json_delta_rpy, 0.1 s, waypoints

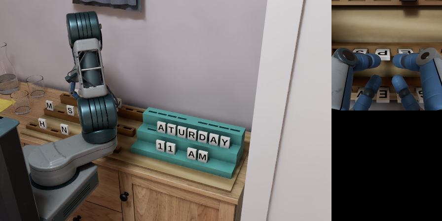R 486 165 147, 2 0 -100, 70 71 1, 33, tips 0 -26 157, 26 0 157, 0 26 157, -25 0 157. Base. Camera -654 -722 917, 78 36 -51, 42 -91 -1

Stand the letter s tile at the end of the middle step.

{"arm": {"position": {"x": 4.8, "y": 82.9, "z": -8.5}, "rotation": {"roll": 0.1, "pitch": -3.2, "yaw": -0.2}, "thumb": {"thumb_x": 0.0, "thumb_y": -0.1, "thumb_z": 0.0}, "index": {"index_x": 0.1, "index_y": 0.0, "index_z": 0.0}, "middle": {"middle_x": 0.0, "middle_y": 0.1, "middle_z": 0.0}, "ring": {"ring_x": -0.1, "ring_y": 0.0, "ring_z": 0.0}}, "base": {"forward": 0.9, "left": 0.0, "turn_left": 0.0}}
